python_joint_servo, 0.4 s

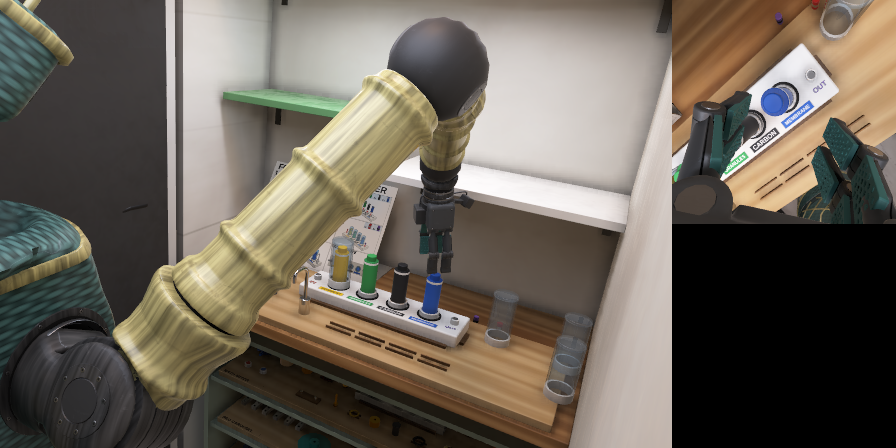R joints 150 29 11 94 -41 -52 77, 811 -401 1034, 21 -5 -98, -86 -48 -16, 70. Torso joints 522. Base. Camera -314 -626 1479, 87 36 -33, 41 -91 9
arm.servo_j([2.627, 0.498, 0.183, 1.636, -0.711, -0.904, 1.352])
arm.gripper.move(0.070)
torso.move(0.522)
base.move(0.000, 0.000, 0.000)

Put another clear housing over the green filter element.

arm.servo_j([2.582, 0.683, 0.222, 1.547, -0.922, -0.894, 0.765])
